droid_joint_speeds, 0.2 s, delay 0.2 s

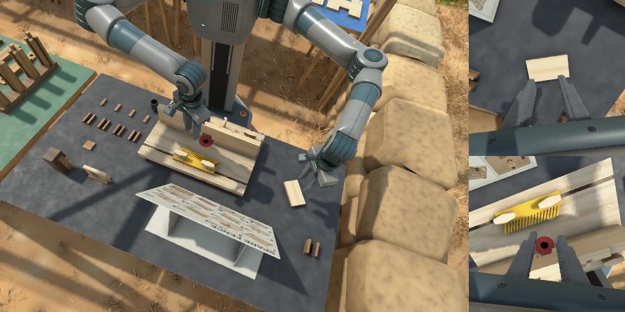R joints 105 11 -101 84 -75 83 -71, 630 18 983, 0 0 -100, -62 -79 0, 35. L joints 99 49 -103 70 -82 86 -47, 705 454 930, 0 0 -100, -93 -38 0, 40. Torso joints 660. Base. Camera 1116 159 1748, -49 3 -87, -18 98 13

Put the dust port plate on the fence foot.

[-0.04, 0.27, -0.15, -0.25, -0.04, -0.05, 0.28, 0.73, 0.00, 0.00, 0.00, 0.00, 0.00, 0.00, 0.00, 0.69, 0.001, 0.000, 0.000, 0.00]
